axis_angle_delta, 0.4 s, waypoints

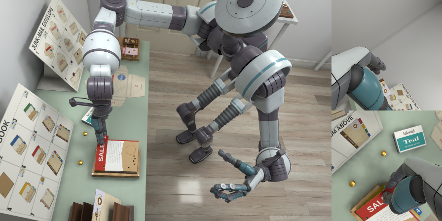R 802 61 881, 21 72 -66, -18 -64 -75, 0, tips 25 65 146, 29 79 155, 6 77 156. L 515 418 1033, 65 -76 8, -75 -65 -13, 119, tips 21 13 152, 30 -130 154, 6 -130 154. Base. Camera 928 509 1773, -41 -42 -81, -84 52 15

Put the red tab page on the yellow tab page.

right position: 0.0 0.0 -0.8; rotation: 0.16 -0.54 -0.83 0.1; gripper: 0.0; thumb: 0.0 1.1 -0.6; index: 0.0 -1.3 -0.4; middle: 0.0 -0.7 -0.3
left position: 0.0 0.0 0.0
base: 0.0 0.0 0.0
